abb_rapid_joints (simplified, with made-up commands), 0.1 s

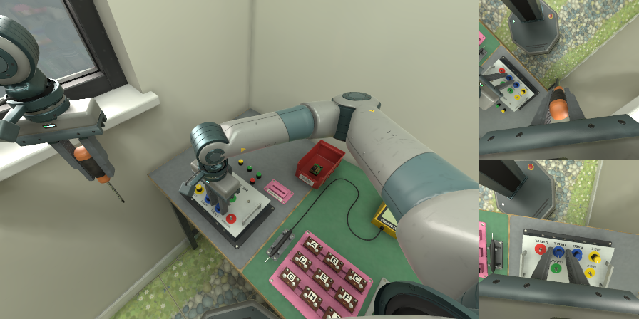R joints 76 20 -90 120 -105 92 -25, 448 -20 62, 0 0 -100, 82 57 0, 34. L joints 113 49 -103 126 -75 85 -103, 476 227 256, 1 0 -100, -3 100 0, 29. Torso joints 706. Base. Head -12 49. Camera 132 -15 628, 64 -14 -75, -21 -98 0
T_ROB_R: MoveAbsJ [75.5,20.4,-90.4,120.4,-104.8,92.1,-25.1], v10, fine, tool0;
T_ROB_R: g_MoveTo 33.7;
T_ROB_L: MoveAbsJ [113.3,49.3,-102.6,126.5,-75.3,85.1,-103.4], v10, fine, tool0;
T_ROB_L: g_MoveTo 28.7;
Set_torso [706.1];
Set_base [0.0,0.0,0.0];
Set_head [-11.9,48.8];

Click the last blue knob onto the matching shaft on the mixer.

T_ROB_R: MoveAbsJ [76.5,20.5,-90.1,120.8,-103.6,92.3,-24.8], v40, fine, tool0;
T_ROB_L: g_MoveTo 0.0;
Set_base [0.0,0.1,0.0];
Set_head [-11.8,48.7];
